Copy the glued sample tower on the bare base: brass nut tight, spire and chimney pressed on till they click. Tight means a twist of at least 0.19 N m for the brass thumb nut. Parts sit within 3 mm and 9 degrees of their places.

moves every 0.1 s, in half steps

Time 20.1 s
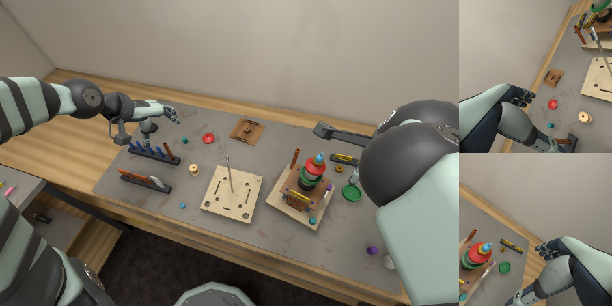C557 R556587301500600500565500576080t513490603i518589604m503589605r489590602e533530213 L449606339500600500435500424081t513510603i518411604m503411605r489410602e441521265

R501498496 L501498496
B501500505
L499498498 B502501517
B504501534
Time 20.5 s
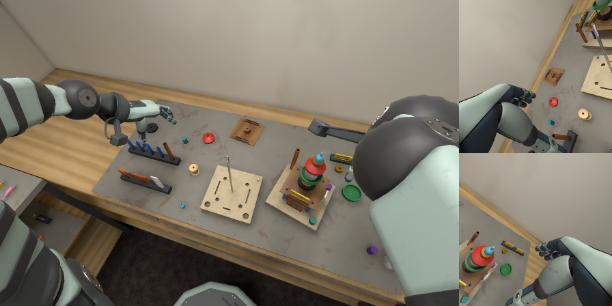C557 R554587304500600500563500578080t513490603i518589604m503589605r489590602e533530214 L445605338500600500437500422081t513510603i518411604m503411605r489410602e440521265

B507502550
R496500501 B508502561
B509502568
B509502570
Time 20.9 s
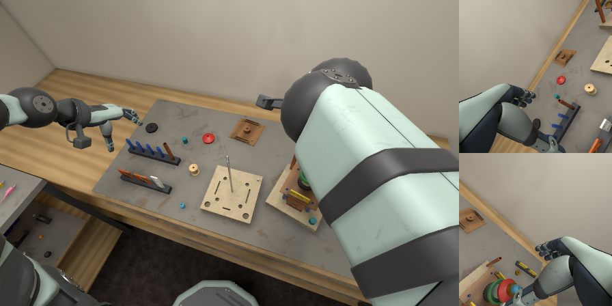C557 R534588323500600500548500588080t513490603i518589604m503589605r489590602e530530229 L421606337500600500452500412081t513510603i518411604m503411605r489410602e431521264

B509503567
B508502560
B506502548
B504501534
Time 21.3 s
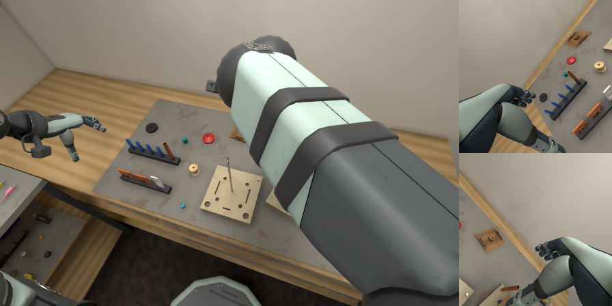C557 R514587336500600500533500594080t513490603i518589604m503589605r489590602e525530244 L400606331500600500467500406081t513510603i518411604m503411605r489410602e421521261

B502501517
hold
hold
hold
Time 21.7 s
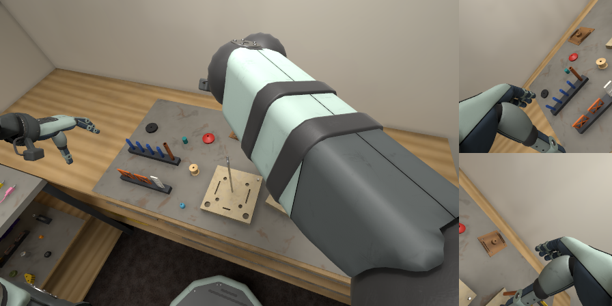C557 R512587337500600500532500595080t513490603i518589604m503589605r489590602e524530246 L398605330500600500468500405081t513510603i518411604m503411605r489410602e419521260

hold
hold
E495500
R502498496 E474500
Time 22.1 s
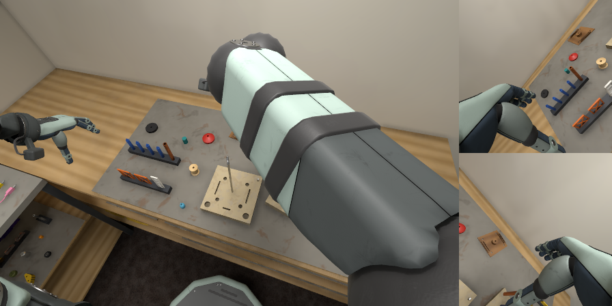C557 R512587337500600500532500595080t513490603i518589604m503589605r489590602e524530246 L398606331500600500468500405081t513510603i518411604m503411605r489410602e419521260

E446501
E423501
E421501
E442501
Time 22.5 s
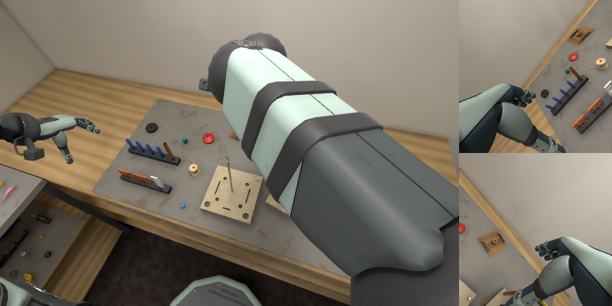C557 R512587337500600500532500595080t513490603i518589604m503589605r489590602e524530246 L398606331500600500468500405081t513510603i518411604m503411605r489410602e419521260

hold
hold
hold
hold
hold
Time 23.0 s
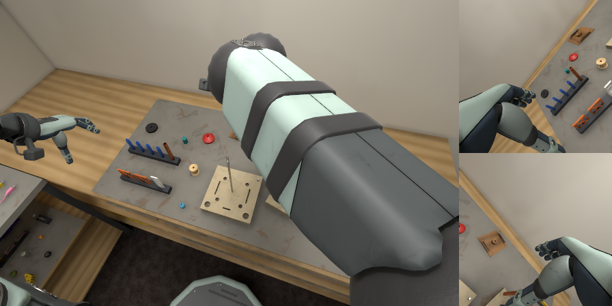C557 R512587337500600500532500595080t513490603i518589604m503589605r489590602e524530246 L398606331500600500468500405081t513510603i518411604m503411605r489410602e419521260

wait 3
Li501500500r500513501
Li502500500m501500500r500537494
Lm502500500r502553471
Lr502541456
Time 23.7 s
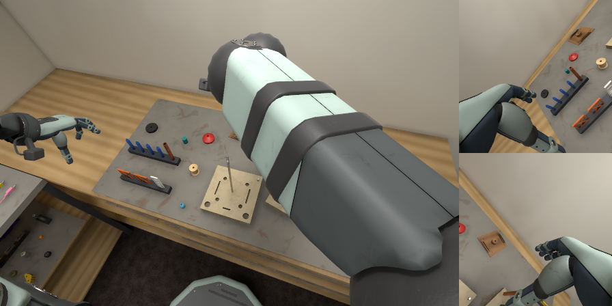C557 R512587337500600500532500595080t513490603i518589604m503589605r489590602e524530246 L398606331500600500468500405081t513510603i520411604m505411605r490457587e419521260

Lr502520463
Lr501504482
Lr500501494
Lr500500496
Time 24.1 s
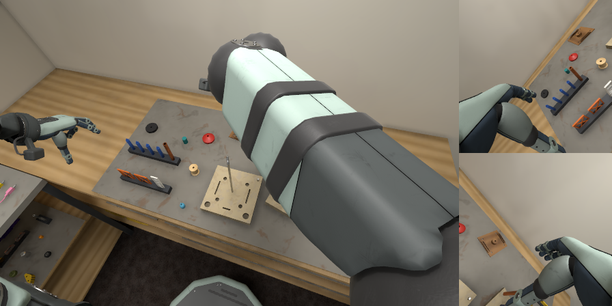C557 R512587337500600500532500595080t513490603i518589604m503589605r489590602e524530246 L398606331500600500468500405081t513511603i520411604m505411605r492467558e419521260

hold
Ri501500500r500487501
Ri502500500m501500500r500463494
Rm502500500r502447471
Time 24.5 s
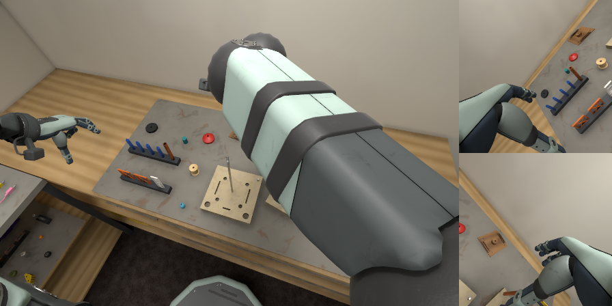C557 R512587337500600500532500595080t513490603i519589604m504589605r489564601e524530246 L398606331500600500468500405081t513511603i520411604m505411605r491467556e419521260

Rr502458456
Rr502482463
Rr501496482
Rr500499494
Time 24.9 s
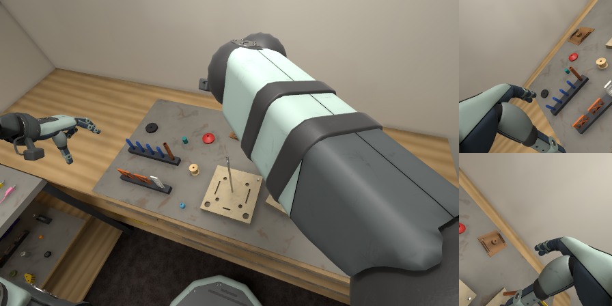C557 R512587337500600500532500595080t513489603i520589604m505589605r492534559e524530246 L398606331500600500468500405081t513511603i520411604m505411605r491467556e419521260

Rr500500496 Lt500499500i500501500m500501500
R507498481500496500500 L509500504500496500500e516504514
R516498462500492500500 L518504513500492500500i500502501e535510528
R530498437500488500500 L527508521500490500500t500498501m500502500e550518538
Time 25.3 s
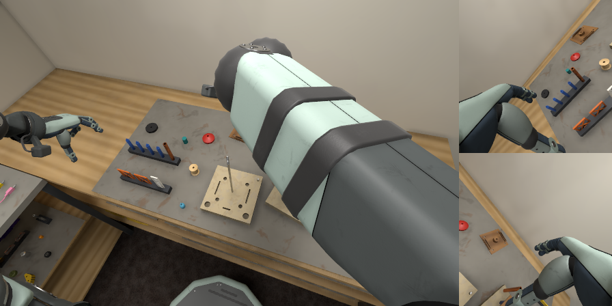C557 R513587332501600500528500596080t513489603i520589604m505589605r491534556e527529243 L400606333500600500472500404081t513509603i520412605m505411605r491467556e423521262

R540498420500486500500 L533510528502486499500t500497501i500503501m500501500e557522540
R541498411501484502500 L538512531502484499500t500496501e553522533
R539496410501484502500e575492427 L540512532500484500500t500492502i500502501m500502501r500500499
R536496415500484500500e586510438 L540510530500484500500t500498500i501500500m500501500
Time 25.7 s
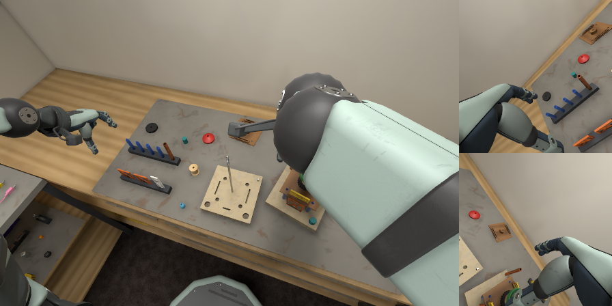C557 R522587315500600501517499599080t513489603i520589604m505589605r491534556e542525228 L408609340500600500483500402077t513504605i520415606m505413606r491467555e434526269

R539496418500484500500t500501500m500499500e598526449 L538510531501484502500t500498500i500503500m500504500
R547502422498484501500e605542454 L536514531501484502500t500499500i500502500
R554510426498484501500i500497501e603556458 L536516531502484499500t500498500i500500499m500504500r500500501
R558516434498486499500t500503501e596566464 L534514532502484499500t500497500m500505500
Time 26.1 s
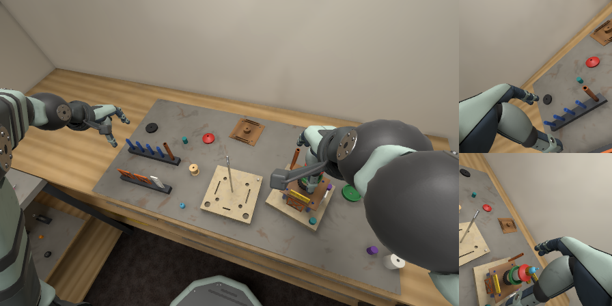C557 R532588299499600501505499600080t513491603i520588605m505589605r491534556e563533217 L416612346500600500494500400071t513502605i520421607m505417605r491467555e442529271

R562516441499488498500t500505501i500497501m500499500e586574467 L534512532500484500500t500497500i500498498m500505500e528516511
R566520448500490500500t500505501i500496500m500495500e575572462 L535514534500484500500t500497500i500501498m500505500e517512508
R571524457498490501500t500504500i500495500e558566456 L534516532502484499500t500494500i500497499r500500499e509510508
R575526456498490499500t500504500i500496500m500495500 L532518531502484499500t500501500i500496499m500501500r500499500e507510510
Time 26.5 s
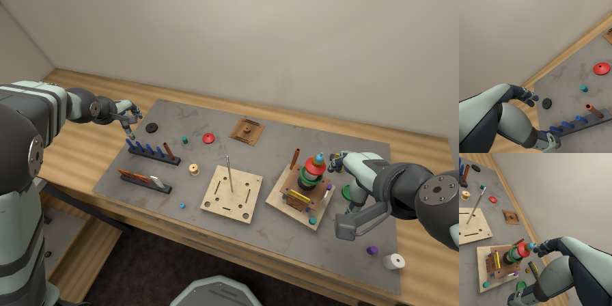C557 R547593289500600501498499600074t513496604i520582605m505584605r491534556e579548208 L423616354500600500506500400064t513497605i520419606m505423605r491467555e446532273

R576528453499490498500t500504500i500496500m500495500 L530520531500482500500t500499500i500500499m500503500e506510515
R576532453500490500500t500505500i500495500m500495500 L530520531500480500500t500498500i500506500m500504500e505512517
R576534460500490500500t500505500m500495500 L532520531500480500500t500497500i500505500m500505500e505514519
R574542467500490500500t500505500i500495500m500495500 L531522529500480500500i500505500e505516519
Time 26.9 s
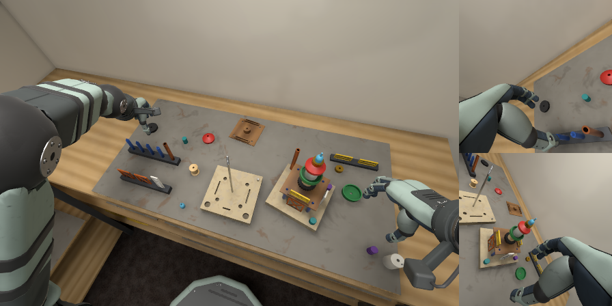C557 R563600280499600501490499600063t513502604i519577605m505578605r491534556e587564197 L430620360500600500520500402059t513496605i520423605m505427605r491466556e447534276

R565550471499492498500t500505500i500495500m500495500 L529524527502480499500t500497500i500504500m500503500e504518522
R555560480499494498500t500505500i500495500m500495500 L528526525500480500500i500504500m500503500e505520524
R547568489499494498500t500504500i500496500m500495500 L528526525500480500500i500505500m500503500e503522526
R545578496500494500500t500504500i500496500m500495500 L528528525501478502500t500497500m500503500e504526530
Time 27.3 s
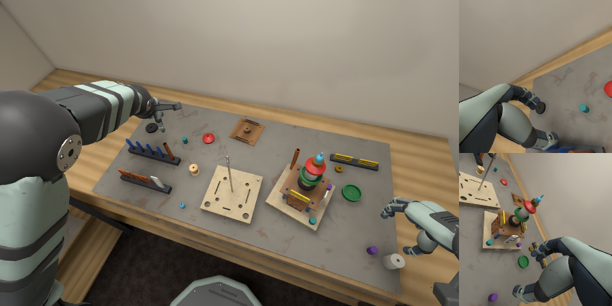C557 R574612276500600501486499599053t513507604i519572605m505573605r491534556e591578191 L436625365500600500533500405053t513494605i519427605m505430605r491466556e448538281

R546580500500494500500t500503500i500498500m500499500 L528528525502478501500i500505500m500503500e504528530
R544578500499494498500t500513499i500494500m500495499r500500498 L526526526502480499500t500497500i500505500m500503500
R543574498499496498500t500502500i500498500m500498500r500499500 L524526526500480500500t500497500m500503500
R534562496500496500500t500502500i500497500m500495500 L519524524500482500500
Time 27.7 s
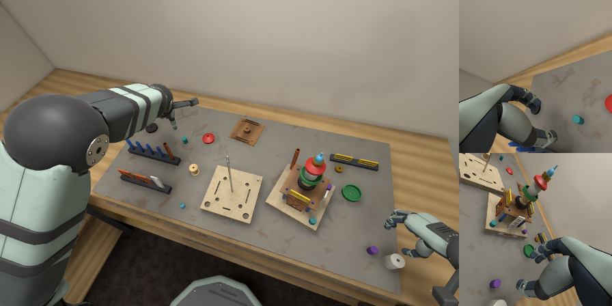C557 R585630276500600500481500598041t513514604i519567605m505568605r491534555e591588189 L443631372499600500548500413044t513490605i519433605m505434605r491466556e450545287

R524548497t500505500i500496500r500500499 L515518515500488500500t500497500
R513526496t500499500i500499500m501500500r500501500 L508510506500494500500t500497500i500502500m500503500
R503508497t500499500m500499500 Lt500500499i500501500m501500500
Rr500500501 Lt500500499
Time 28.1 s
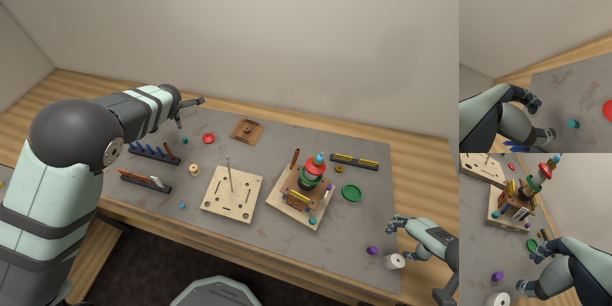C557 R587635276499600500480499598039t513514604i519565605m505567605r491534555e591591188 L445633373499600500552500415041t513488605i519435605m505435605r491466556e452549289

Lt500499500m500499500
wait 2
L498498499
R495496497 L496498499
hold
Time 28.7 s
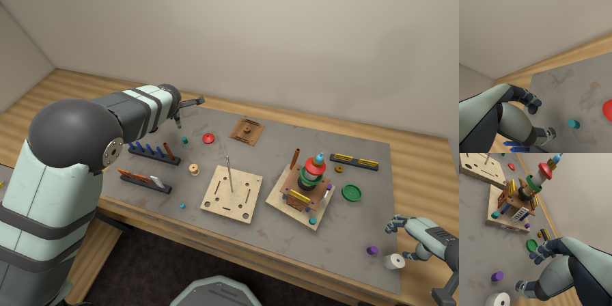C557 R587635276499600500480500598040t513513604i519566605m505566605r491534556e591591188 L445633373499600500552500415040t513487605i519435605m505434605r491466556e452549289

L496498499
hold
hold
R498508499i500499500 L498510499500498500500
R496518501499502498500t500501500m500499500 L498524499500496500500t500499500m500501500
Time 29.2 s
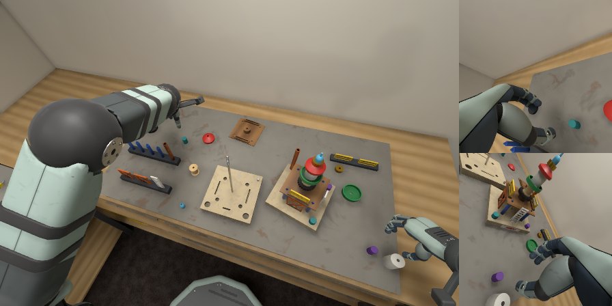C557 R587636276499600500480499598040t513513604i519566605m505566605r491534556e591591188 L444634373499600500552500415040t513487605i519435605m505434605r491466556e452549289

R496528499499504498500t500505500i500498500m500498500 L499540498501494498500i501501500
R496534499500504500500t500501500m500499500 L500546500501494498500t500498500m500502500
R495538497500504500500t500503500i500498500m500499500 L498548501500494500500t500495499i500502499m500502499r500500499
R496540499500506500500t500507499i500496499m500496499r500500498 L500544500500494500500t499498500i500502500m500501500r500501500
